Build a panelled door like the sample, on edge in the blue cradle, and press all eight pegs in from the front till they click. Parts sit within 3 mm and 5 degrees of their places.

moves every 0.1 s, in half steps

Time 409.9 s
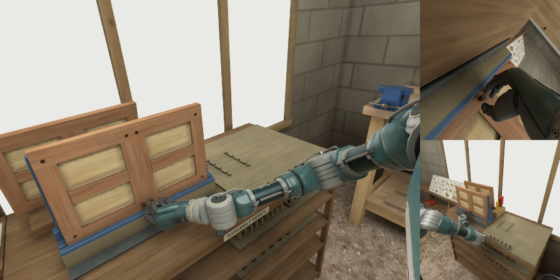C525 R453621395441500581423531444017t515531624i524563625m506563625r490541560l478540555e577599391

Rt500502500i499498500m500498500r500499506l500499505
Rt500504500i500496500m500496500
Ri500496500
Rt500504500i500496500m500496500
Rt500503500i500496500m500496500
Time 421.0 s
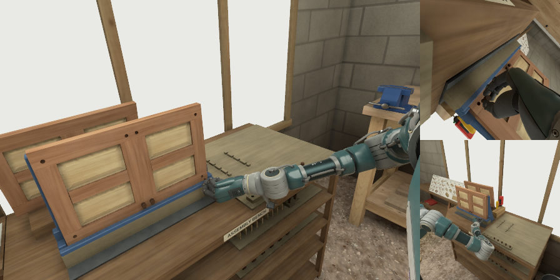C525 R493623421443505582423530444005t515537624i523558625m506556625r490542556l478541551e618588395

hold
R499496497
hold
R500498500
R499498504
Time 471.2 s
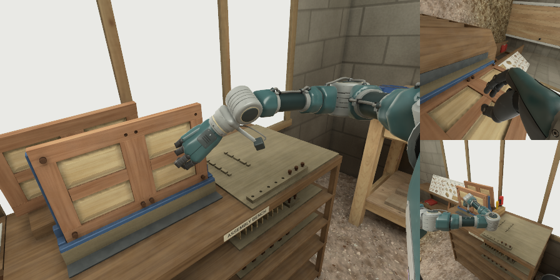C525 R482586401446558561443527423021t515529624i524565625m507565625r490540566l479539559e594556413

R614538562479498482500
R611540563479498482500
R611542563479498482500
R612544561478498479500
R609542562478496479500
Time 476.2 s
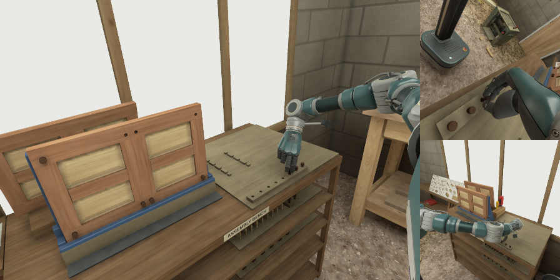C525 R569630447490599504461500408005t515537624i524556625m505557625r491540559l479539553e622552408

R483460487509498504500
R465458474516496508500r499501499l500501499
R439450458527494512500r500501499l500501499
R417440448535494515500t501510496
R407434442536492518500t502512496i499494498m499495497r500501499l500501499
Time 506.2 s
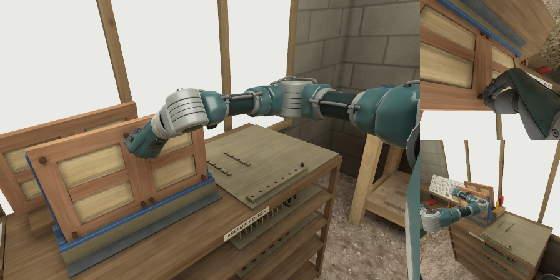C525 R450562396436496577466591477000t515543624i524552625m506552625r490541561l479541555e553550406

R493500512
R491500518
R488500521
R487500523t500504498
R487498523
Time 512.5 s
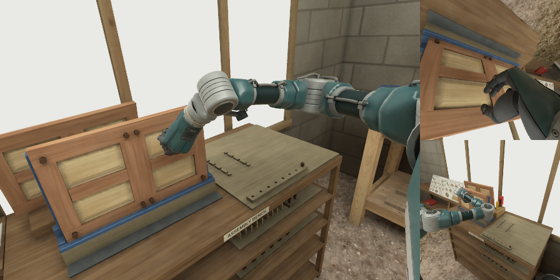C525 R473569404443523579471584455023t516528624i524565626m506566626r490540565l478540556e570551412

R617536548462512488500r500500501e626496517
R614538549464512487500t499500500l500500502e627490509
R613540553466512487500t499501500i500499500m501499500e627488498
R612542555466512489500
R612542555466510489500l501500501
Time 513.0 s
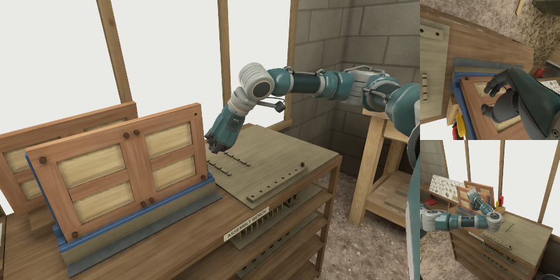C525 R504581417455553572473569433022t515528624i524565626m506565626r490540566l478540558e603549413

R610544554467510490500
R608544555469510491500
R607548557470510489500l500499501
R609550558468510488500
R609550558468510488500
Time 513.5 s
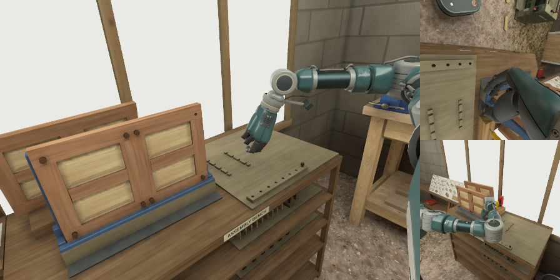C525 R530593431466573558473552419021t515528624i524565626m507565626r490540566l478539560e629544405

R607552557467510490500
R605554556467510490500
R604556558468512488500
R602558557466512487500
R603560556466510487500
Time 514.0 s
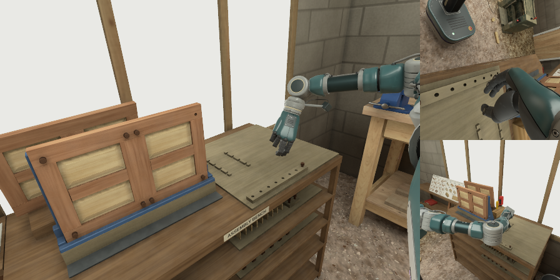C525 R561610447479592533467525409021t515528624i524565626m507565626r490540566l478539560e635541402

R601562555466510487500
R592560551466510487500
R583558546468510488500
R564548535474508490500
R545534523481506493500
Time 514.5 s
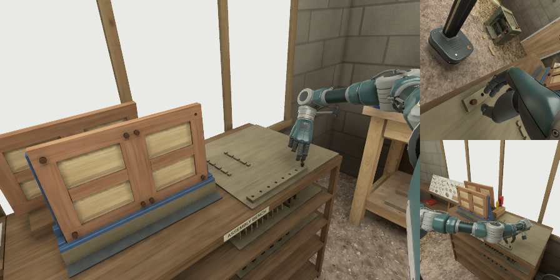C525 R583625458489599506461502408021t515528624i524565626m507565626r490540566l478539560e623551407

R524516509491504495500e460520515
hold
hold
R501498496
hold
hold
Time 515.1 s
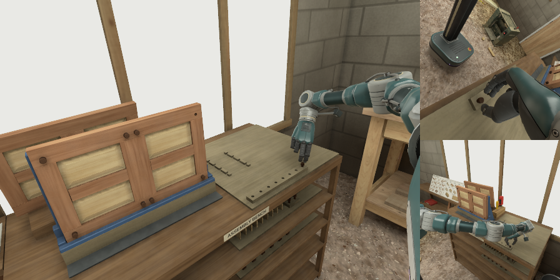C525 R585627459490599504460500408021t515528624i524565626m507565626r490540566l478539560e619552409

hold
R499498497
hold
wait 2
R501504496
R502512494
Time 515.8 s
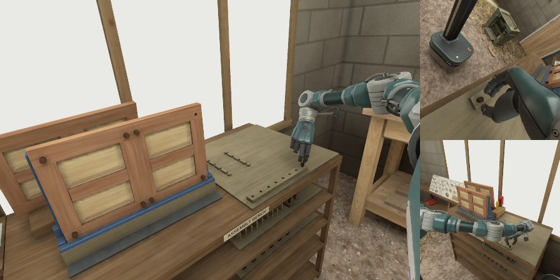C525 R585627460490599505460500408021t515528624i524565626m507565626r490540566l478539560e619553409

R500520494498500499500
R500524494
R500520496
R501514496t500502500i500497500m500497500
Rt500504500i500494500m500494500
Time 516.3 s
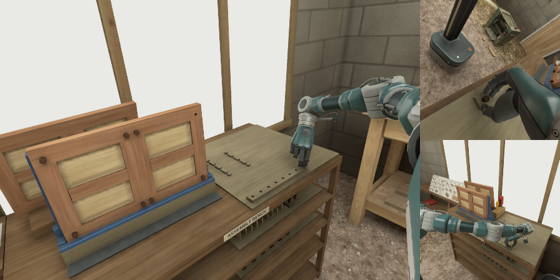C525 R585633459491600503460500408020t515529624i524564626m507564626r490540566l478539560e616556409

hold
Rt500504501i500494500m500494500
Rt500503501i500494500m500494500
Rt500504500i500494500m500494500
Rt500501499
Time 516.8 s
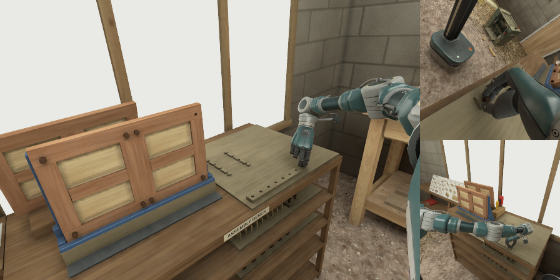C525 R585633459491600504460500408008t515533625i525556626m507556626r490540566l478539560e616556409

Rt500508498i499497499m499497498l501500499
Rt501513496i498495498m499496497r500500497l501500498
Rt502518494i498494497m499494496l501500497
Rt502516495i498493497r500500497
Ri498491496m500493496r500500497l501500497
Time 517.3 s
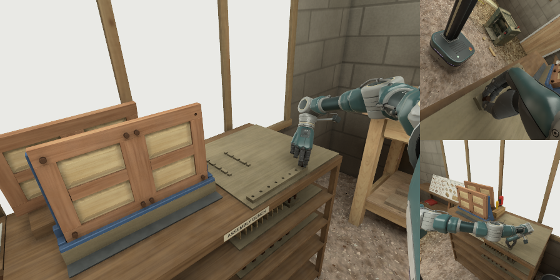C525 R585633459491600504460500408004t515536624i524556626m506555625r490540563l479539557e616556409

Rm500493497r500500497
R501492496t501514495r500500497l501501498
R501484496t501515495r500500497l500500498
R500474496
R498466493501500503500r500501497l500500498
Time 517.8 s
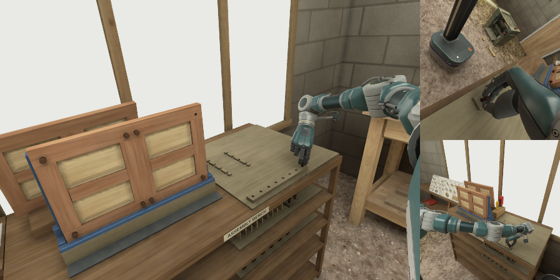C525 R585631459491600504460500408004t515536624i525555626m506555625r490540559l479539554e617554409

R488460487508500507500
R472456479517500513500
R451444467527502519500r500501499l500501499
R433432456533502525500
R421426449536502529500
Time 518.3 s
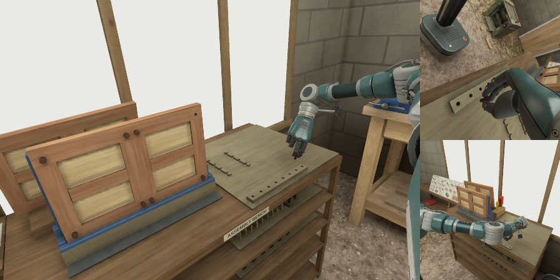C525 R575617454478595522459511410004t515536624i525555626m506555625r490541557l479540552e633543403

R413428448538500529500r499501499l500501499
R409430447537500527500
R407432446537500527500
R404434447534502528500e525490479
R404436447534500528500
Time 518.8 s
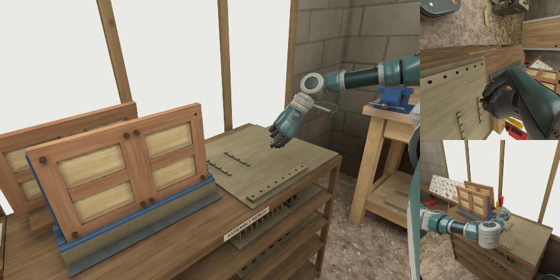C525 R550598442458575551453531417004t515536624i525555626m506555625r490542556l478541551e644534395

R403438446535500526500
R403440446535500526500
R402444448535500526500
R403446451535500526500
R407450452535500526500
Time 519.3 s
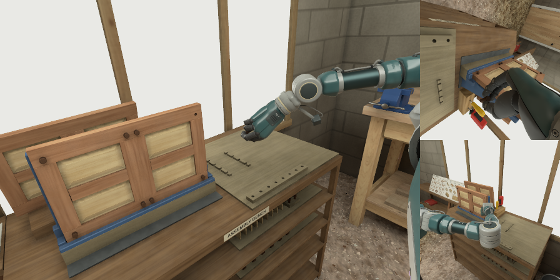C525 R524582431445544571444544430004t515536624i525555626m506555625r490542556l478541551e641536397

R410452456535500526500
R410452460535500526500
R409452464539500527500
R412454467539500527500
R430460476533500525500
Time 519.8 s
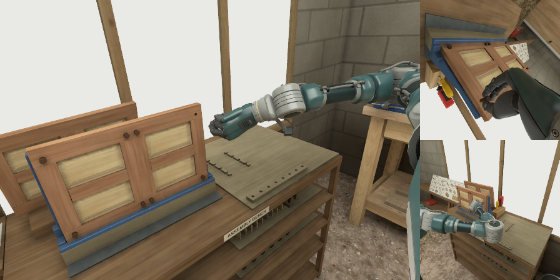C525 R500569421439505579433550445004t515536624i525555626m506555625r490542556l478541551e624548407

R452470484523500517500
R480484490514502509500
R496494494
hold
hold
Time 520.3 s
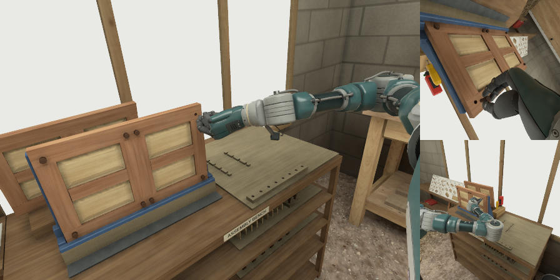C525 R494564420440491580428550451004t515536624i525555626m506555625r490542556l478541551e618552409

R498500499i497490497r500501500
R497500503
R497498507
R497498507
R497498507
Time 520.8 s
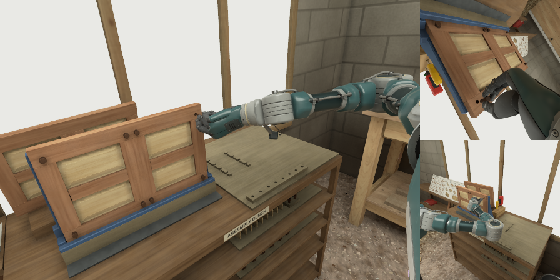C525 R493564421440491580428550451004t515536624i524555626m506555625r490543556l478541551e618553409

R495498507
R495498509
R497500507
R496498505
hold
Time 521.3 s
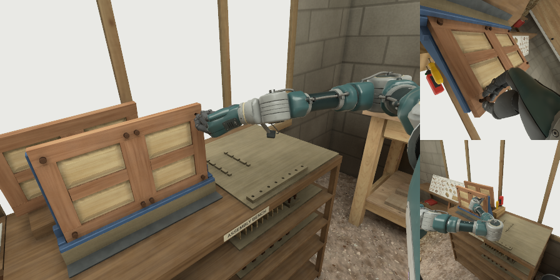C525 R492564424440491580428550451004t515536624i524555626m506555625r490543556l478541551e617553409

R496498499
R496498499
R496498499
R496498499
R497498501
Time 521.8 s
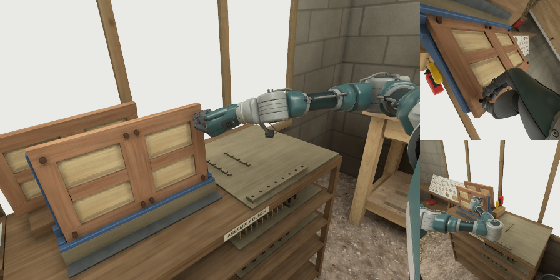C525 R491564424440491580428550451004t515536624i524555626m506555625r490543556l478541551e616553410

R497498503
R496498505
R499500497
hold
Rt501514495i497489495m500494497
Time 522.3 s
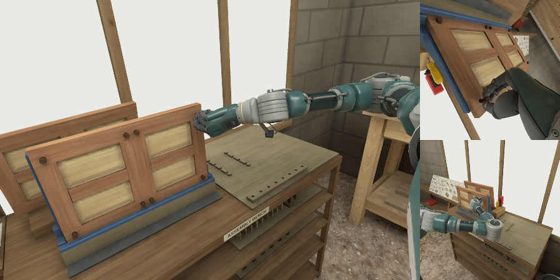C525 R491564424440491580428550451004t515536624i524555626m506555625r490543556l478541551e616553410

hold
hold
hold
R501498498
hold
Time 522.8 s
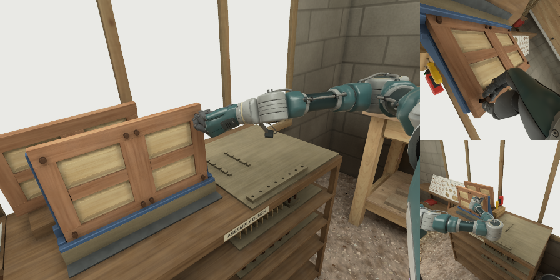C525 R491564424440491580428550451004t514535624i524555625m506554625r490543556l478541551e616553410

R501500498
hold
R499500502
R497498501
R497498501
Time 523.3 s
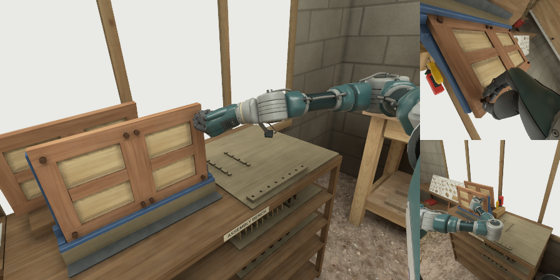C525 R490565425440491580428550451005t514535624i524555625m506554625r490543556l478541551e616553410

R497498501
R497498501
R497498503
R497498503
R496498505
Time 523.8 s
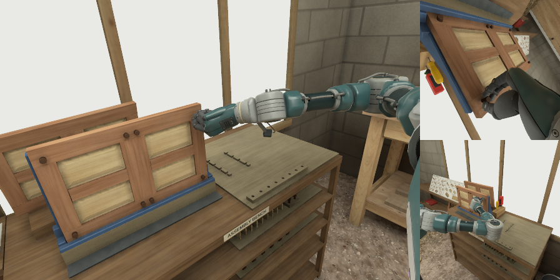C525 R490564426440491579428550451005t514535624i524554625m506554625r490543556l478541551e615554410

R495498507
Rt503515495i498491496
R501500496
hold
hold
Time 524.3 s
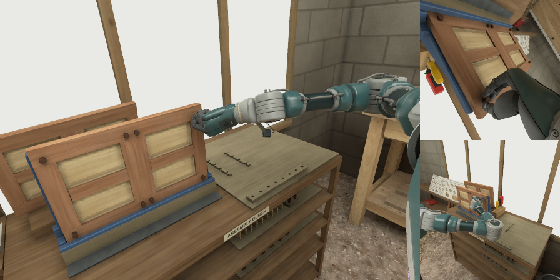C525 R489565426440491580428550451005t515535624i524555625m506554625r490543556l478541551e615554410

R501498496
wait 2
R501498498t503522493i497487495m499492497
R500498500t503524491i497486494m499491496
R498498499t503524491
R498500499i496485494m499490495
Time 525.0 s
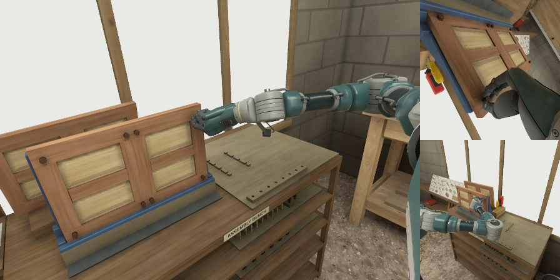C525 R489564427440491580428550451003t515536624i525555625m506554625r490543556l478541551e615554410

R498500499
R497500501
R497498503
Rt503518493i498488495m501493496
R498498499t501506498i500496498m500498499
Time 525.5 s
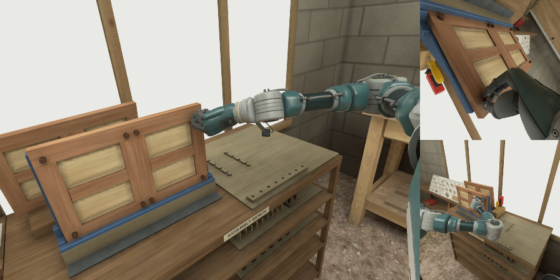C525 R489565427440491580428550451004t515536624i523555626m505554625r490543556l478541551e615554410

Rt500499500i500501500m500501500
Rt500499500m499501500
Rt500499500i499502500m500502500
Rt500498500i499502500m500503500
Rt500495500i500507500m500507500r500499501l500499501
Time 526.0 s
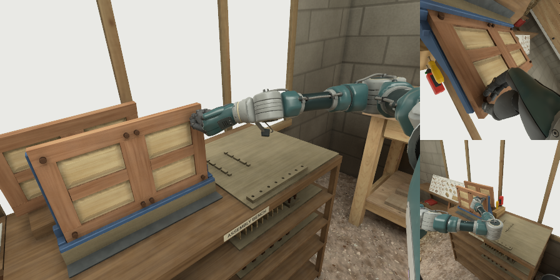C525 R489565428440491580428550451009t514533625i523558626m505557625r490543556l478541551e614554410

Rt501495500i500507500m501508500r500497503l501498503
Rt501498500i501505500m501505500r500498506l501498505
Ri501501500r500499504
Rt500501500r500500503
R502498494t500501500r500500502l500501503
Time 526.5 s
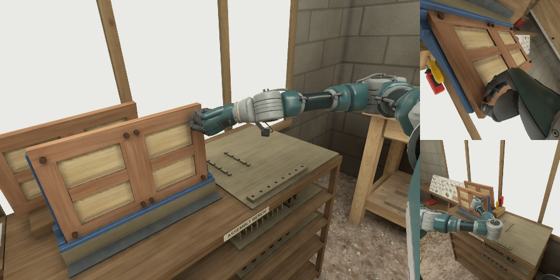C525 R489565427440491580428550451019t515530625i524564626m506564625r490540562l479539556e614554410

R504498491r500500502
R512498479r500500502l500500503
R520498469r500500502
R516494474r500500502
R507490488r500500502
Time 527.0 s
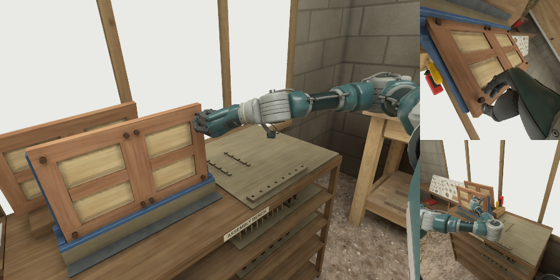C525 R492564423440491580428550451018t515530625i524564626m506564625r490540565l478539559e617553409

R501488496
R499490497
R500492496
hold
hold
Rt500503500i500495500m500498500
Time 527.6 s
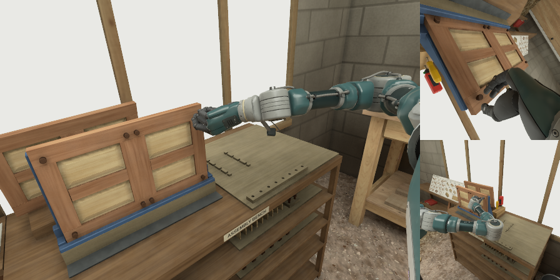C525 R492562423440491580428550451018t515530625i524564626m506564625r490540566l478539559e617553410

Rt500506500i500493500m500495500
Ri500493499
Rt500505500i500493499m500495500
Rt500505500i500494500m500495500
Rt500505500i500495500m501495500
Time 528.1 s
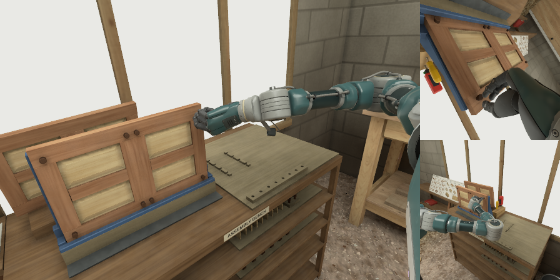C525 R492562423440491580428550451003t515537625i524554626m506557625r490540566l478539559e617553410

Rt500505500m501495500
Rm500497500
Rt500507498i499496499m499497499r500500499
R497498503t501515494i498492497m499494496r500500497l501500498
R493498508t503523489i496488495m499490494
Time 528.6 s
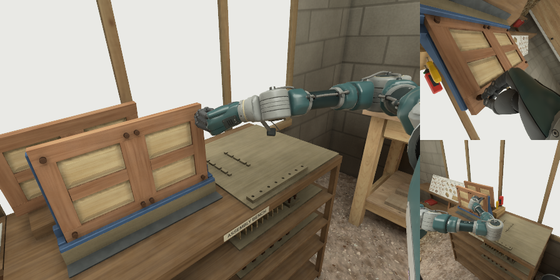C525 R492562423440491580428550451000t515543624i524550625m506552625r490540565l479539559e617553410

R491500512t502515494i497493497m500494497r500500497l501501497
R491502512t501504499i499497499m500499500r500500497
R490500515t501501500i500499499m501500500r500500497l501500498
R486502520t501501499i501500500m500501500r500500497l500500498
R485502524r500501498
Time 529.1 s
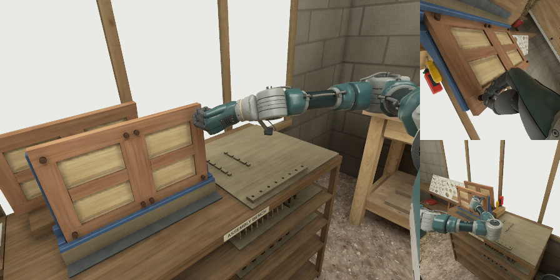C525 R490563425440492579429550451000t514542624i523548624m506552625r490540560l479540555e615553410

R486502525m499500500l500501499
R491502518t501503499r500501500
R494500515i501503501m500499500
R504498501t501503499l500500501
R512496485r500500501
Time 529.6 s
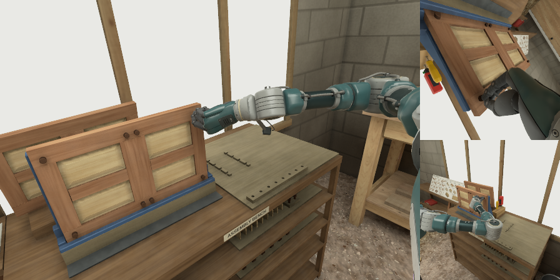C525 R489563426440492579428550451000t513542624i523547624m506552625r490541560l479541554e615553410

R511496483
hold
hold
R502498494t500503499
hold
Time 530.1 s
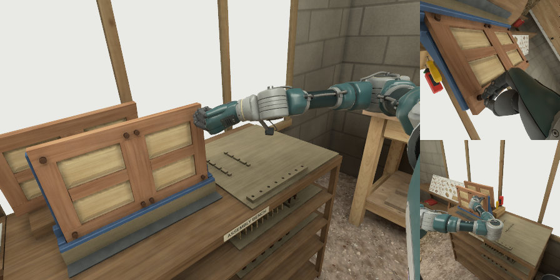C525 R491562424440491580428550451000t514542623i524550625m506552625r490541561l478541555e616553410

R502500494t500495501i501506502m500506501r500500501l500499501
R504498491t500497500i500504500m500502500r500500502l501498503
R506494485t500490501i500511501m500508500l500499504
R508490478t500486501i500514500m500511500r500500502
R513486464t500482500i500518499m500516500r500500502l500500502
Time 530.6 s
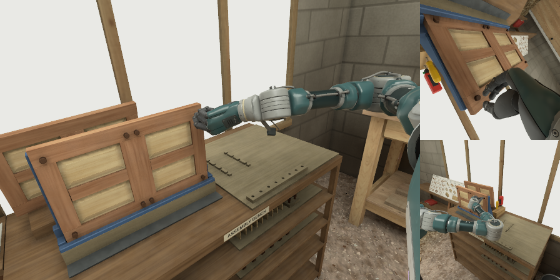C525 R492562422440491580428550451012t514533624i525561626m506561625r490541563l478539559e617553410

R518480453t501482500i499518499m500518500
R520478448t501482500i499518500m500518500r500500502
R520478448i499512500
R514484458m500507500
R509488471r500500501
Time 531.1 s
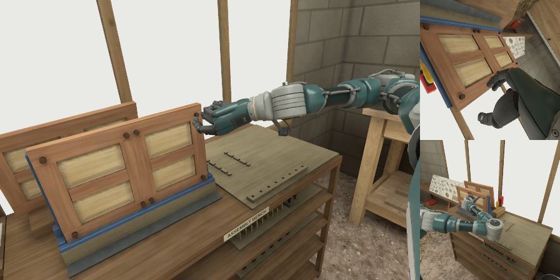C525 R496557410440491580428550451058t515510625i523584625m506584625r490541565l479539559e618551409

hold
R502496494
hold
hold
hold
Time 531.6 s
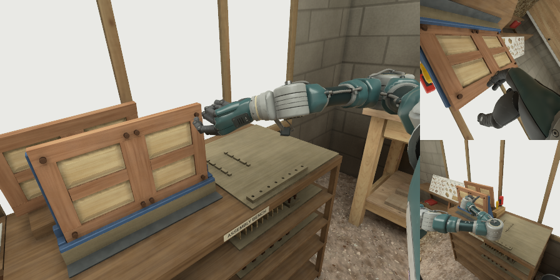C525 R497556409440491580428550451060t515510625i523584625m506584625r491541566l479539559e618551409

hold
hold
hold
hold
hold
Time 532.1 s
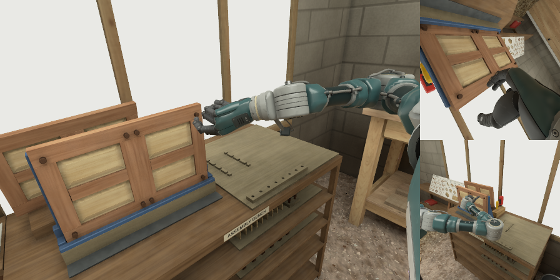C525 R497556409440491580428550451060t515510625i523584625m506584625r491541566l479539559e618551409

done
